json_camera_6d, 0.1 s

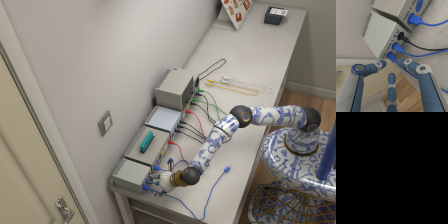R -62 331 1621, -61 30 73, 68 68 28, 29, tips 0 -23 147, 20 11 147, -20 11 147. Base. Camera 2287, -8 -70 -71
{"arm": {"position": [-0.062, 0.331, 1.621], "rotation": [0.414, -0.668, 0.618, 0.676, 0.681, 0.283], "gripper": 0.029, "thumb": [0.000, -0.023, 0.147], "index": [0.020, 0.011, 0.147], "middle": [-0.020, 0.011, 0.147]}, "base": [0.000, 0.000, 0.000]}

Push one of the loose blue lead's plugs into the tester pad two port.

{"arm": {"position": [-0.062, 0.325, 1.632], "rotation": [0.413, -0.669, 0.617, 0.588, 0.714, 0.381], "gripper": 0.029, "thumb": [0.000, -0.023, 0.147], "index": [0.020, 0.011, 0.147], "middle": [-0.020, 0.011, 0.147]}, "base": [0.000, 0.000, 0.000]}
